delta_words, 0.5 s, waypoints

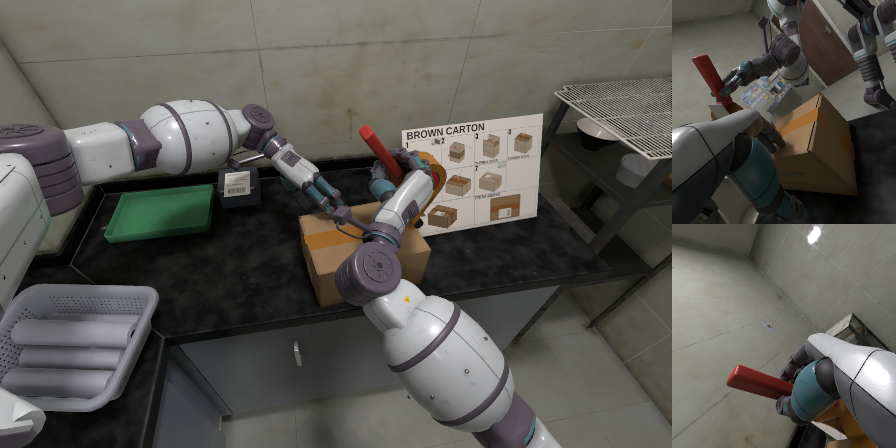R 103 374 534, -20 9 98, 92 -32 22, 17, tips 18 41 153, 29 75 153, 5 82 155. L -46 568 613, 40 91 -8, -68 36 64, 90, tips 21 -2 153, 30 -113 154, 5 -113 154. Base. Head 20 46. Camera 701, 0 72 70, 100 0 0

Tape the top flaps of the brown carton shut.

R left 56 down 3 near 14 tipleft 2 close 15t520534485i500481493m501482493 L left 1 down 9 away 1 tipaway 1 tipleft 1 close 15t500500499i501511502m500500500 B500500500
